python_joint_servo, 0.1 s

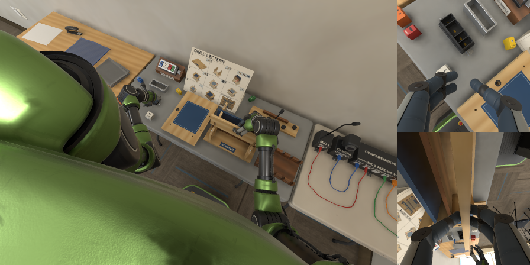R joints -24 5 96 6 -57 -150, 515 46 973, -7 43 -90, -100 -4 5, 5, tips 0 -11 144, 12 11 146, -12 12 146. L joints 53 8 81 46 -77 71, 456 563 904, 28 22 -93, 73 -68 5, 21, tips 0 20 145, 12 -18 147, -12 -18 147. Torso joints 783. Base. Camera 85 32 1765, 36 20 -91, 50 -87 0
right.servo_j([-0.415, 0.083, 1.668, 0.106, -0.995, -2.615])
right.gripper.move(0.005)
right.move_thumb(0.000, -0.011, 0.144)
right.move_index(0.012, 0.011, 0.146)
right.move_middle(-0.012, 0.012, 0.146)
left.servo_j([0.917, 0.131, 1.411, 0.808, -1.345, 1.240])
left.gripper.move(0.021)
left.move_thumb(0.000, 0.020, 0.145)
left.move_index(0.012, -0.018, 0.147)
left.move_middle(-0.012, -0.018, 0.147)
torso.move(0.783)
base.move(0.000, 0.000, 0.000)

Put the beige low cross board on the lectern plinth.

right.servo_j([-0.405, 0.094, 1.576, 0.140, -0.937, -2.644])
right.gripper.move(0.000)
right.move_thumb(0.000, 0.019, 0.125)
right.move_index(0.012, -0.017, 0.129)
right.move_middle(-0.012, -0.016, 0.130)
left.move_index(0.012, -0.019, 0.146)
left.move_middle(-0.012, -0.019, 0.146)
